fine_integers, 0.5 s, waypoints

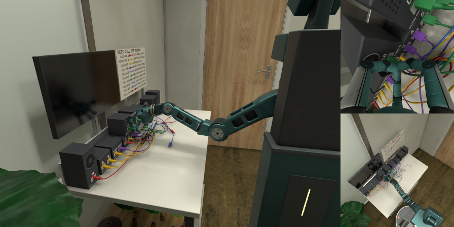R 186 706 92, -1 65 -76, -6 -76 -65, 1, tips 0 -5 133, 9 5 137, -9 5 137. Base. Camera -694 284 535, 91 22 -35, 23 -97 -1
18638,70608,9181,-24359,652,401,79,0,-486,13314,917,530,13673,-921,532,13664,0,0,0

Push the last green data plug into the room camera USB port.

18573,70873,9237,-24333,658,404,2407,0,-1899,13653,1711,957,13634,-1795,1075,13682,77,0,1
